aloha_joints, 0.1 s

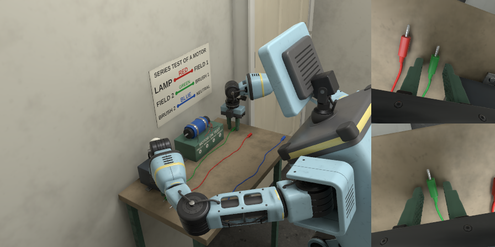R joints 135 32 -105 68 -79 84 -60, 655 -259 18, 0 -1 -100, -100 -8 0, 32. L joints 116 43 -71 81 80 -101 130, 613 303 18, 0 1 -100, 100 8 0, 32. Torso joints 258. Base. Camera -124 1005 872, 57 -66 -48, -79 -61 -10
[2.018, 0.743, -1.237, 1.410, 1.399, -1.761, 2.276, 0.29, 2.358, 0.560, -1.827, 1.180, -1.387, 1.467, -1.055, 0.29, 0.258, 0.000, 0.000, 0.000]

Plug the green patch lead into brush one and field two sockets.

[2.002, 0.744, -1.239, 1.409, 1.390, -1.744, 2.274, 0.29, 2.350, 0.558, -1.838, 1.181, -1.387, 1.449, -1.054, 0.29, 0.258, 0.000, 0.000, 0.000]
